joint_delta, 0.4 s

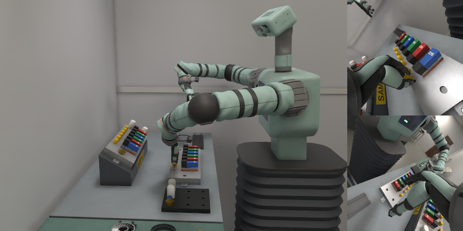R joints 50 85 -38 106 160 -102 -42, 376 -301 218, 0 0 -100, -28 96 0, 80, tips 13 -7 104, 18 86 105, 4 86 105. L joints 83 48 -93 99 119 -40 -26, 429 35 62, -1 0 -100, 1 100 0, 9, tips 13 -28 104, 18 -50 105, 3 -50 106. Torso joints 311. Base. Camera 344 1320 549, 7 -97 -22, -100 -7 0

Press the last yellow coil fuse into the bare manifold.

R500500500500500500500499t500499500i500500500m500500500 L499503500502499500498491t500487496i499506498m501507497 B500500500
